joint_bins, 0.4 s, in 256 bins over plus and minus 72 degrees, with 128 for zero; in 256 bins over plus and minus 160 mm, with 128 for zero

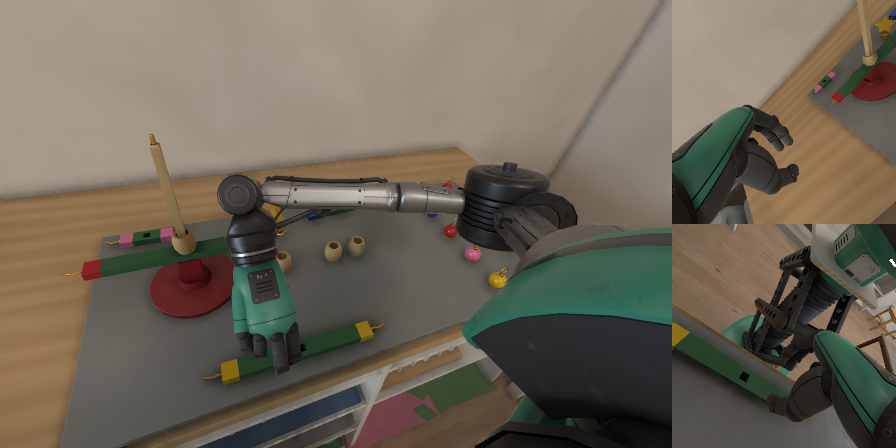R joints 71 54 -75 109 108 -100 -106, 341 -176 78, -1 0 -100, -95 31 1, 41, tips 15 19 124, 23 75 125, 6 75 125, -10 40 66, -21 39 60. L joints 93 62 -62 109 86 -76 14, 525 200 308, 0 -1 -100, -85 52 -1, 26, tips 15 -27 124, 24 -67 125, 6 -68 125, -10 -40 66, -22 -39 60. Torso joints 220. Base. Head -40 34. Camera 135 -56 518, 54 -53 -65, -64 -77 10

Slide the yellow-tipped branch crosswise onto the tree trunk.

128 127 128 127 127 128 128 113 128 128 128 128 128 128 128 128 128 128 128 128 128 128 128 128 128 128 128 128 128 128 68 128 128 128 128 128 128 128 128 128 128 128 128 128 128 128 128 128 128 128 128 128
